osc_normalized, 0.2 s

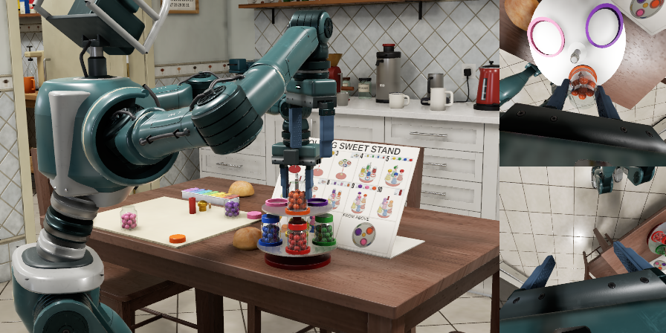R 339 -362 370, -1 0 -100, 0 100 0, 110. L 499 35 187, 1 0 -100, 69 -72 1, 48. Base. Camera -233 -1522 575, 36 92 -18, 93 -37 -2

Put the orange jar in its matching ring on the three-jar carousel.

[0.000, 0.000, 0.000, 0.000, 0.000, 0.000, -1.00, 0.000, -0.002, -0.034, 0.000, 0.000, 0.000, 0.29, 0.000, 0.000, 0.000]
